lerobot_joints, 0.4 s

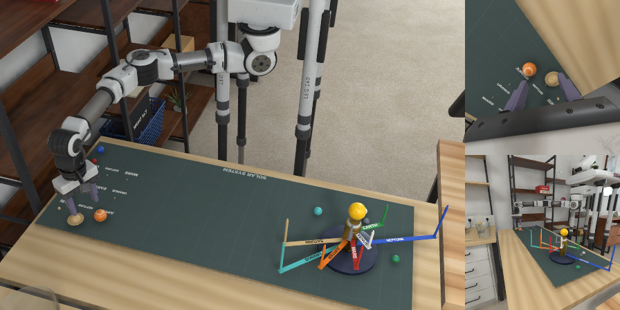R joints 64 92 -94 62 -86 88 -66, 789 -351 94, 0 1 -100, 90 -43 -1, 60. Torso joints 641. Base. Camera 1542 305 1086, -72 -21 -66, -29 96 0
{"j1.pos": 63.6, "j2.pos": 92.2, "j3.pos": -94.2, "j4.pos": 62.2, "j5.pos": -85.8, "j6.pos": 87.5, "j7.pos": -66.3, "grip.pos": 54, "t1.pos": 640.7, "forward.pos": 0.0, "left.pos": 0.0, "turn_left.pos": 0.0}

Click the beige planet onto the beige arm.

{"j1.pos": 60.3, "j2.pos": 89.5, "j3.pos": -95.6, "j4.pos": 51.1, "j5.pos": -86.9, "j6.pos": 85.6, "j7.pos": -67.4, "grip.pos": 54, "t1.pos": 640.7, "forward.pos": 0.0, "left.pos": 0.1, "turn_left.pos": 0.0}
